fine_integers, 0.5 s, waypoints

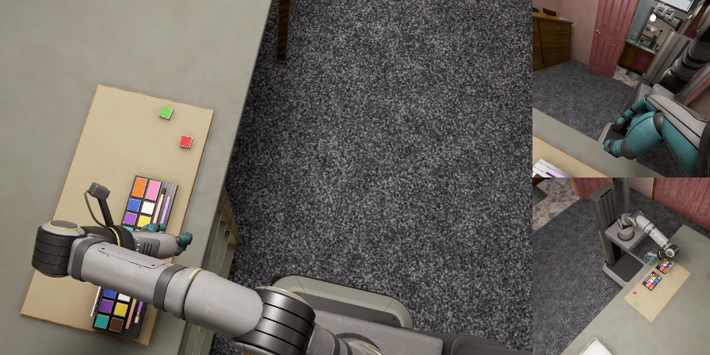R 418 -169 143, -3 -39 -92, -100 9 0, 17, tips 13 19 105, 13 61 105, 5 36 62. Base. Camera 241 -71 1048, 5 -24 -97, -97 -22 1
41849,-16879,14337,19051,-20793,3912,1734,1284,1852,10452,1315,6066,10503,549,3625,6220,0,0,0

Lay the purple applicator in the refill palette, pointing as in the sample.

done
